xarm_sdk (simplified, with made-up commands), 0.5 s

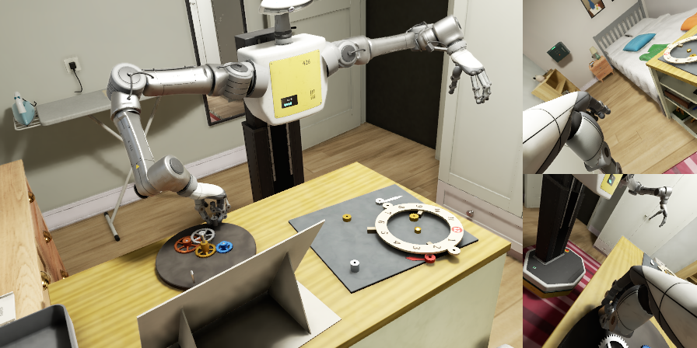R 406 -504 40, 0 0 -100, -1 100 0, 12, tips 16 34 134, 26 63 135, 6 62 135, -11 46 60. L 520 416 211, 0 0 -100, -100 0 0, 104, tips 9 10 133, 25 -112 135, 7 -113 135, -11 -113 131. Base. Camera 1458 -836 762, -79 38 -48, 48 87 -11
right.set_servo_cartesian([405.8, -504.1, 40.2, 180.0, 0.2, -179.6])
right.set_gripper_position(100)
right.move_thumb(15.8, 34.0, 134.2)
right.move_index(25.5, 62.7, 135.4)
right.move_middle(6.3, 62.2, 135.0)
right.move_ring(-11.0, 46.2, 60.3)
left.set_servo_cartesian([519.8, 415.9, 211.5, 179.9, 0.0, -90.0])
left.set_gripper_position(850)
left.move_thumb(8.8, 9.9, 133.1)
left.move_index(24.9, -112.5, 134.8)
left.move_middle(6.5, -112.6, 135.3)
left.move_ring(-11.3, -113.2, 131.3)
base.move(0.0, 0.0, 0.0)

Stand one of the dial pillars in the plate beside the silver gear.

right.set_servo_cartesian([406.1, -504.3, 36.9, 180.0, 0.2, -179.6])
right.set_gripper_position(0)
right.move_thumb(13.8, 47.9, 129.2)
right.move_index(25.3, 57.5, 133.4)
right.move_middle(6.5, 54.9, 130.8)
right.move_ring(-10.9, 45.4, 60.9)
left.set_servo_cartesian([519.8, 416.1, 211.4, 179.8, 0.0, -90.0])
base.move(0.0, -0.1, 0.0)
